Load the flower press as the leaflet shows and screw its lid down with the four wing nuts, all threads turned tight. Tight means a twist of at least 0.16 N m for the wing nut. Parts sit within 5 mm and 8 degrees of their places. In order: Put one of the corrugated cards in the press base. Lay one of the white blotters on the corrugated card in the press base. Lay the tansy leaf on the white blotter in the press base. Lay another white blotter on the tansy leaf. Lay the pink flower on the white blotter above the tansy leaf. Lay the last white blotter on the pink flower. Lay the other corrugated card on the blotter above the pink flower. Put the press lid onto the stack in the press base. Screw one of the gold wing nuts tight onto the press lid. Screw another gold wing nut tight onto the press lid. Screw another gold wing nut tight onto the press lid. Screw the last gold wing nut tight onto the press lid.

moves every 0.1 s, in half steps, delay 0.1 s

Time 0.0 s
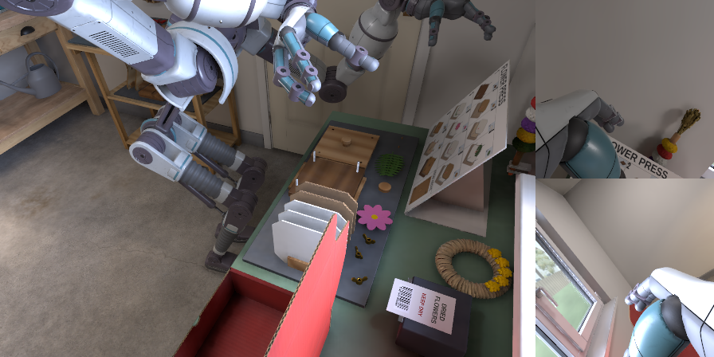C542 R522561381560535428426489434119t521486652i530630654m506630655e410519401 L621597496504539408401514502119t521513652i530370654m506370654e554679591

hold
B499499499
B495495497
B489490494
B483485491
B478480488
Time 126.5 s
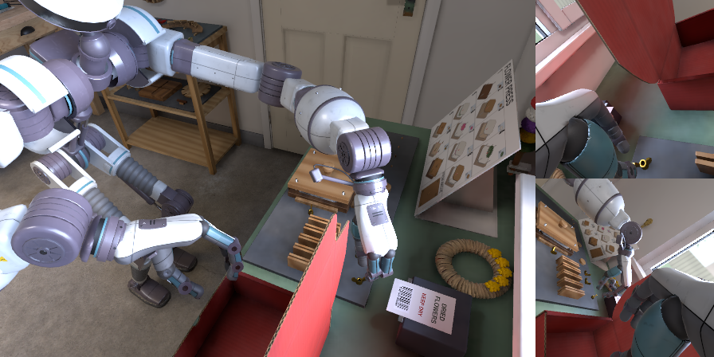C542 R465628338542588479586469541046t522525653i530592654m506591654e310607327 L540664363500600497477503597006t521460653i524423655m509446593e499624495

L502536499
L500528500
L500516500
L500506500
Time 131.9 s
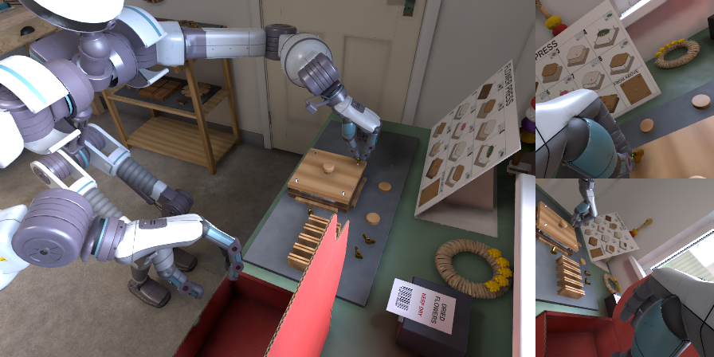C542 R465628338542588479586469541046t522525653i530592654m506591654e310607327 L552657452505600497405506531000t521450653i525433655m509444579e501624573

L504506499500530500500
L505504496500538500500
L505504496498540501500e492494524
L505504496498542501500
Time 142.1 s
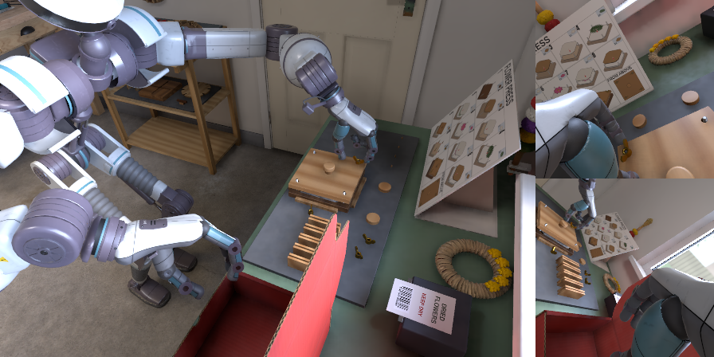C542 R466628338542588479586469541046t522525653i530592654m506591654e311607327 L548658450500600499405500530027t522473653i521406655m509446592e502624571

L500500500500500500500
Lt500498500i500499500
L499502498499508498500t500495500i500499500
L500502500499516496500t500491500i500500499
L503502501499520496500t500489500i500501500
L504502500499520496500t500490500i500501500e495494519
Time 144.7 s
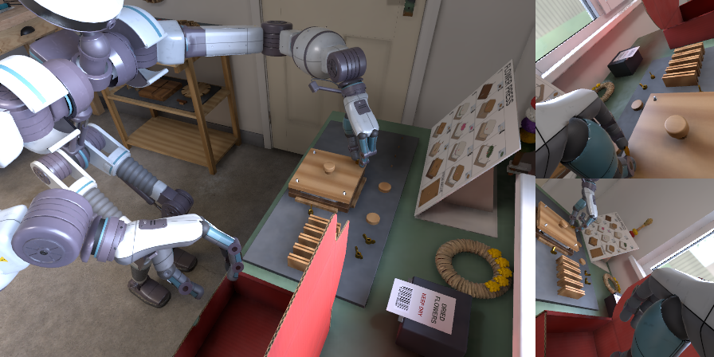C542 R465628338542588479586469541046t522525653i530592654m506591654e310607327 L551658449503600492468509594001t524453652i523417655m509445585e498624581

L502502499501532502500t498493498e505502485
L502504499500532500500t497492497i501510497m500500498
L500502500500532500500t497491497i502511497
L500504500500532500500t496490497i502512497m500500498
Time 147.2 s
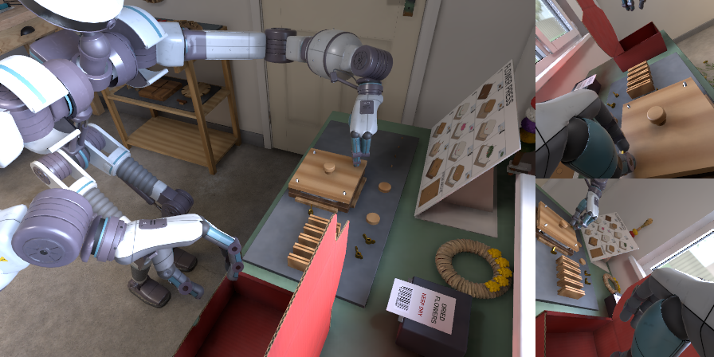C542 R465628338542588479586469541046t522525653i530592654m506591654e310607327 L550658449499600491515509598000t525450652i524422654m509444579e501627572

L508504503500480500500t500499500i500501500
L506500504500474500500t500501500i500499500
L505490502500474500500
L504476494502480499500t499502500i500499500
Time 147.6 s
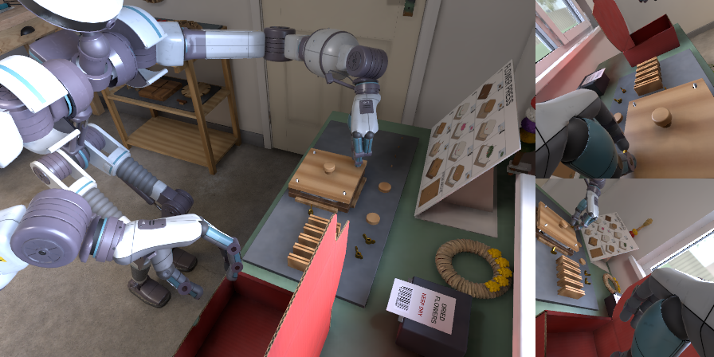C542 R465628337542588479586469541046t522525653i530592654m506591654e310607327 L550657449500600491502509600000t526450652i524420654m509444579e500627574

L501462476t499503500
L498462432502510499500t499505500i499496500e524478433
L496470390502526499500t498511500i499493500m500501506
L496484360504538500500t498514501i499494500m500500507
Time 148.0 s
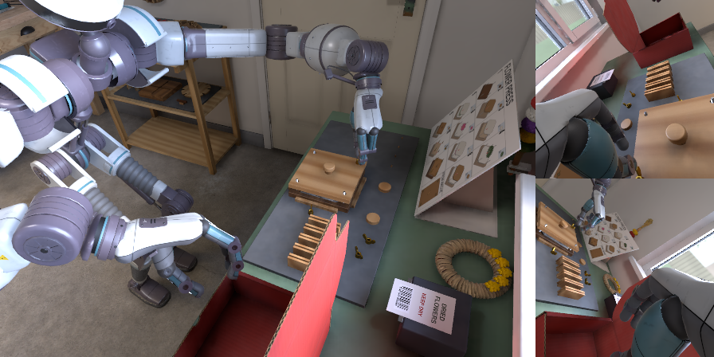C542 R465627338542588479586469542046t522525653i530592654m506591654e311607327 L551651441500600492501508600002t525453652i523418654m509444579e502623570

L497494353506542498500t497512501i499497500m500500507
L497504353506540498500m499500507e511482318
L497516358504538499500i500502500m499501506e497480319
L498532366504530499500m500500503e483484329
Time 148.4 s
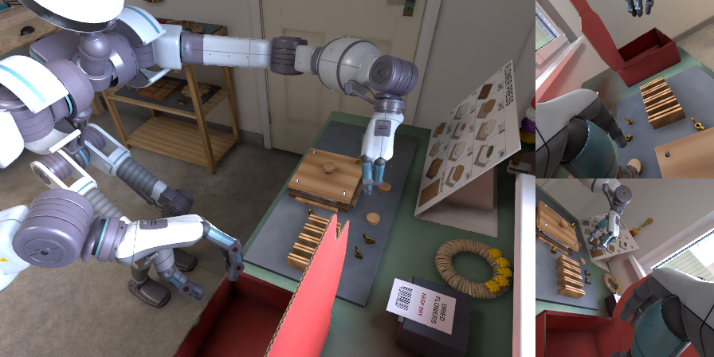C542 R466628338542588479586469541046t522525653i530592654m506591654e311607327 L550650412498600496528504596017t522466653i522413654m509445588e507621536

L496548379501524497500i500503500m500500503e473494347
L497548409501514497500
L499540442
L503522473501502497500m500500501
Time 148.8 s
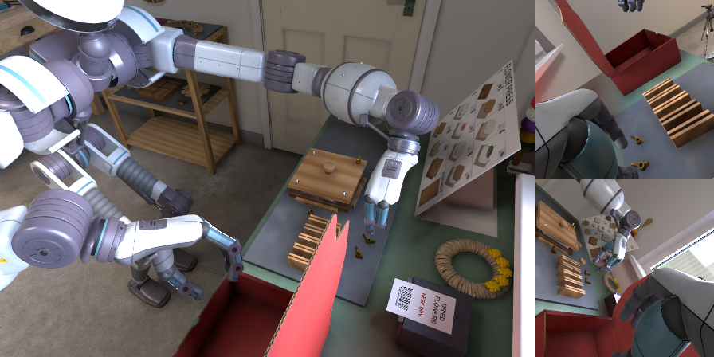C542 R465628337542588479586469541046t522525653i530592654m506591654e311607327 L550659390497600498543503590016t522467653i523416654m509445592e503619504

hold
L500500500499500498500
hold
hold
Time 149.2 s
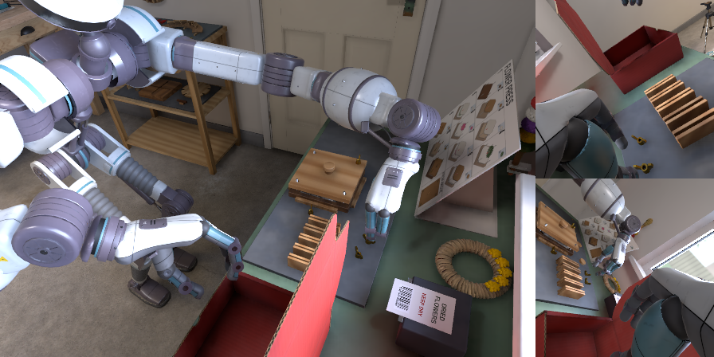C542 R465628338542588479586469542046t522525653i530592654m506591654e311607327 L550661388498600498543503590016t522467653i523416654m509445592e501619499

Lt499497500i500502500
Lt499495500i500503501
Lt500495500
Lt500496500i500504500
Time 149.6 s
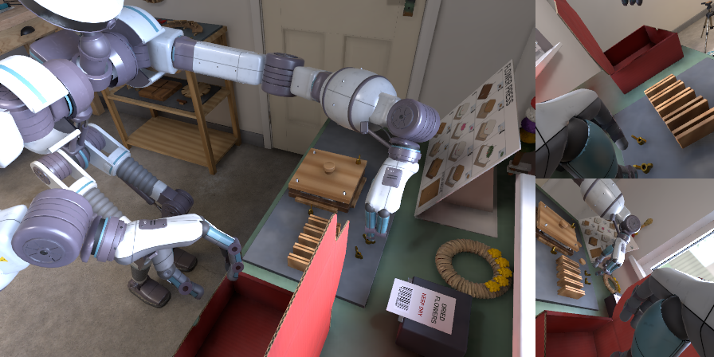C542 R465628338542588479586469541046t522525653i530592654m506591654e310607327 L550661388498600498543503590012t521464653i523418655m509445592e501619500

Lt500499499
Lt500494498i501508498m500500499
Lt500501500i500501500m500500501
Lt501495499i501505499m500500499
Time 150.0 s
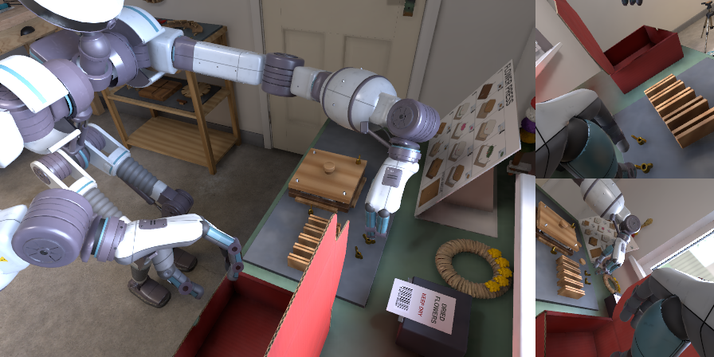C542 R465628338542588479586469541046t522525653i530592654m506591654e310607327 L550661388498600498543503590005t521459652i524424654m509445592e501619500

Lt501491498i501509498m500500496
Lt501486496i502514496
Lt499504501i499497501m500500502
Lt499509503m500500503
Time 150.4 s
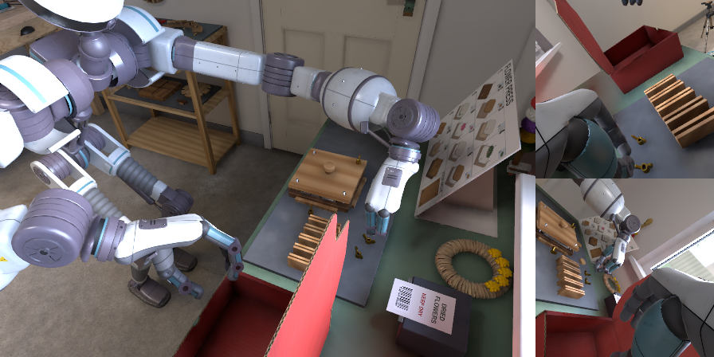C542 R465628338542588479586469541046t522525653i530592654m506591654e310607327 L550661388498600498543503590000t522451650i525433652m509445589e501619500

L502510499500502500500
L504528499498508501500m500500501
L505542496498510501500
L504546499i500499500
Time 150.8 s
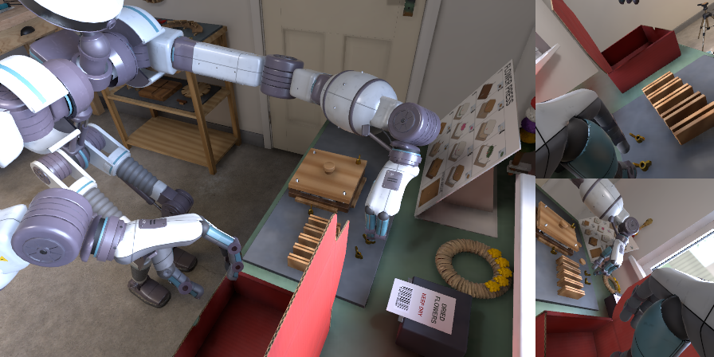C542 R465628338542588479586469541046t522525653i530592654m506591654e310607327 L550664388498600497546504589006t521461653i524424655m509445592e501620499

L501536497
L500528500
L500514500
hold
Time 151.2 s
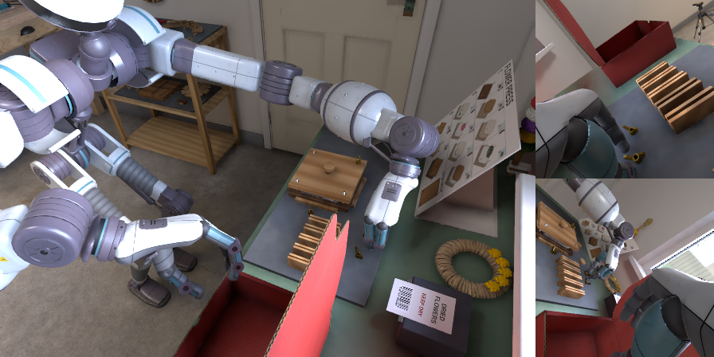C542 R465628338542588479586469541046t522525653i530592654m506591654e310607327 L551671387498600497547504588006t521461653i524423655m509445593e499624496

L500502500
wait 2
Lt500496500i500502500
L500500500t500494500i500504500
hold
Lt500494499i500504500
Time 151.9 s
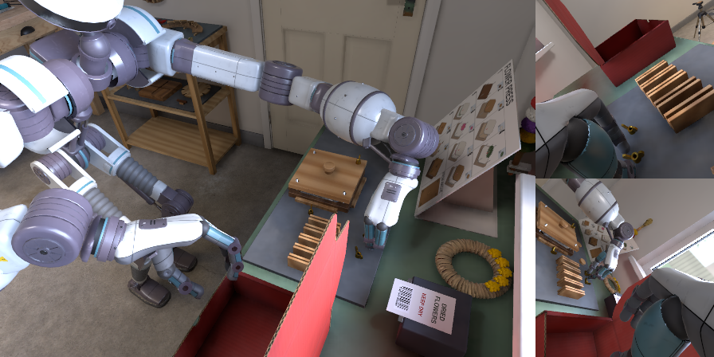C542 R465628338542588479586469541046t522525653i530592654m506591654e310607327 L551671387498600497547504588002t521457654i524426655m509445593e499624496

Lt500494499i500504500
Lt500495500i500504500
Li500504500
Lt500497500i501505500
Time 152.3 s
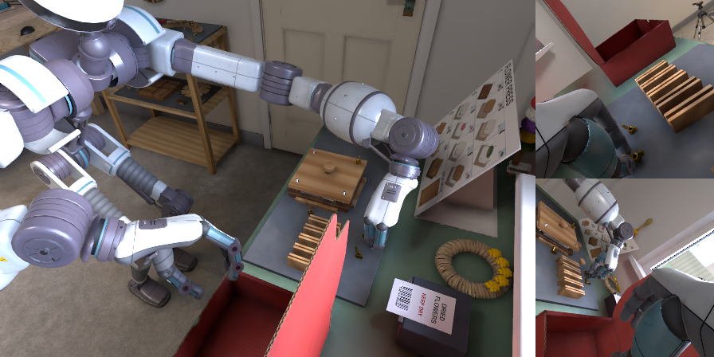C542 R465628338542588479586469541046t522525653i530592654m506591654e310607327 L551671387498600497547504588000t521452653i524430655m509445593e499624496

Lt500498499i500503499
Lt501491497i501509497m500500497
Lt502485494i503514494m500501496
L499496503t502484494i503515494
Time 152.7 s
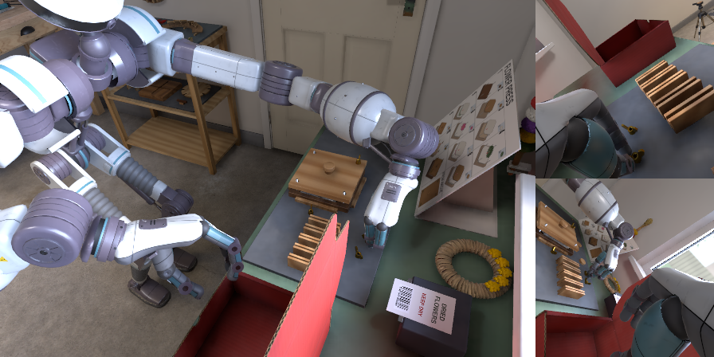C542 R465628338542588479586469541046t522525653i530592654m506591654e310607327 L551671387498600497547504588000t521451653i525432655m509445591e499624497

L496482506500494500500t502484494i503515494m500500496
L488466513500486500500m500500496e518494553
L478452528499470498500m500500496
L468442545500456500500t502485495m500500496
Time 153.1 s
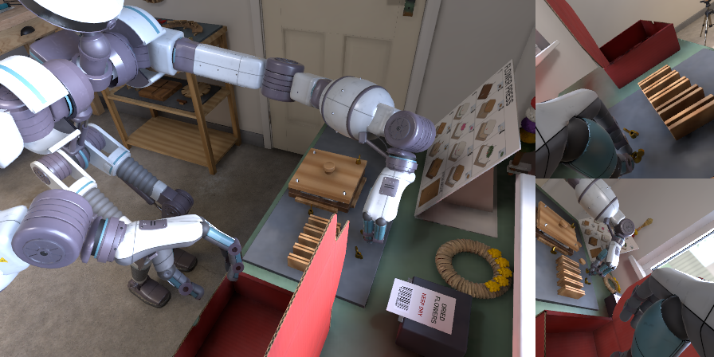C542 R466628337542588479585469541046t522525653i530592654m506591654e310607327 L549667389499600497542503591000t522449653i526432655m509446586e501624501

L459442554498446501500
L454446554496442501500m500500496
L454460554496442501500e512482622
L457470551496442501500m500499497e507476607
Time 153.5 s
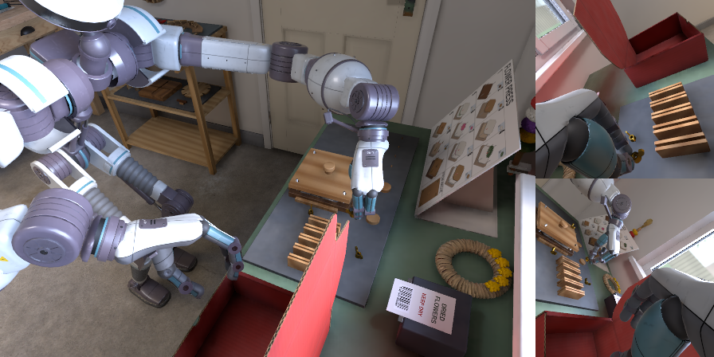C542 R466628338542588479585469542046t522525653i530592654m506591654e310607327 L541655399501600496505504600000t522449653i526432655m509446582e506622527

L459482550499440503500
L458490548499440503500
L460494547499440503500
L460500547499440503500m500499499
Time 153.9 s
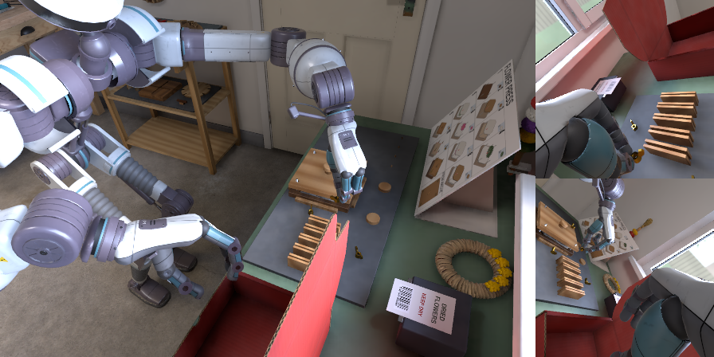C542 R465628338542588479585469542046t522525653i530592654m506591654e310607327 L533652409502600495464505593000t522449653i526432655m509445580e507618546

L462500545498440501500
L462502545498442501500
L462502545500446500500e499494513
L462504547501448502500e499494509
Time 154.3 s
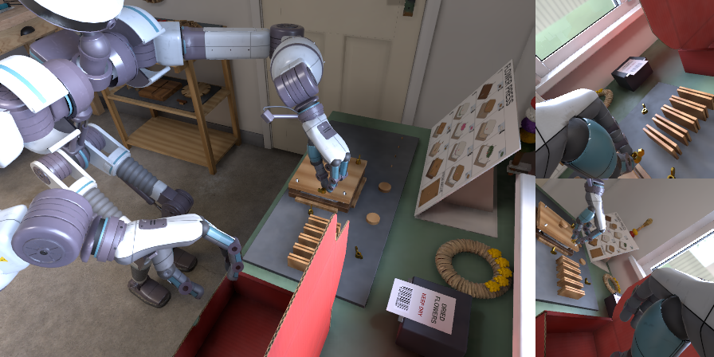C542 R465628338542588479585469542046t522525653i530592654m506591654e310607327 L525652419504600494430507571000t522449653i526432655m509444579e506618554

L460504547501452502500e500496504
L459508550503456501500e499502503
L457510551503462501500e499502503
L457512551503468501500
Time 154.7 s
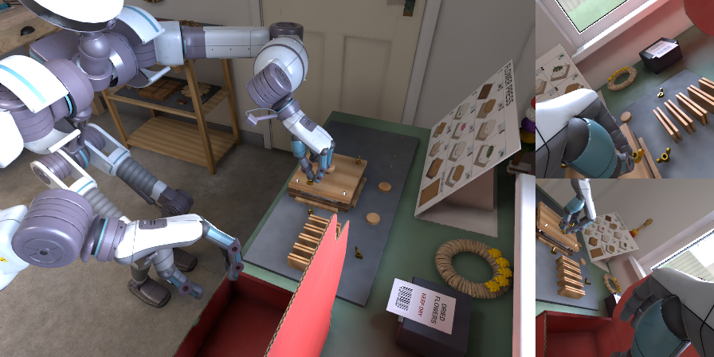C542 R465628338542588479585469542046t522525653i530592654m506591654e310607327 L517653429505600495411507545000t522449653i526432655m509444579e506618557

L462512545503476501500
L469510537503484501500
L483506522503490501500
L493504509
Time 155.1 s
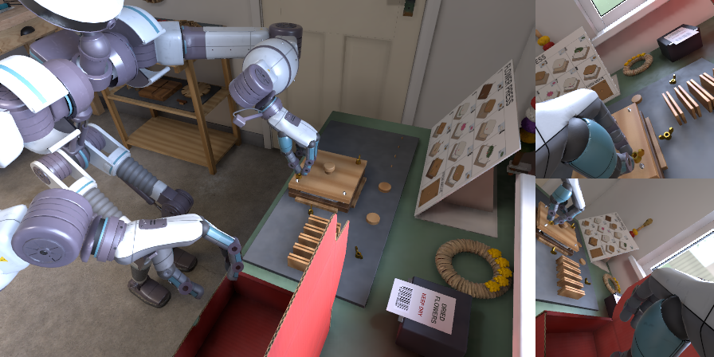C542 R465628338542588479585469542046t522525653i530592654m506591654e310607327 L510655437506600495405507531000t522449653i526432655m509444579e505619559

hold
Lt503485495
hold
L499500498503500501500
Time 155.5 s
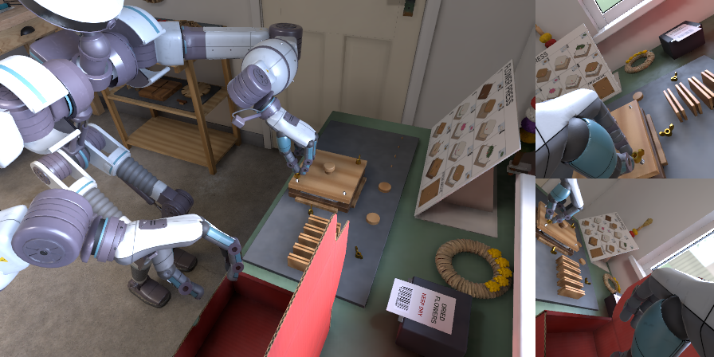C542 R465628338542588479586469541046t522525653i530592654m506591654e310607327 L509655438506600496405507530000t522449653i526432655m509444579e505620559

L498500494506500504500
L498502494508500503500
L499504496
L500508500
